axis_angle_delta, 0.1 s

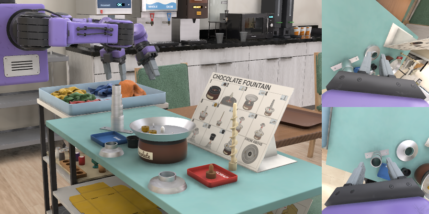R 508 128 235, 18 10 -98, 51 -86 0, 62. L 685 111 228, 9 -53 -84, 15 -83 54, 26. Base. Camera -310 -1543 537, 51 83 -23, 85 -53 0

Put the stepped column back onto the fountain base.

right position: 0.0 0.0 -1.3; rotation: 0.67 -0.70 0.26 0.2
left position: 0.0 0.0 0.0
base: 0.0 0.0 0.0
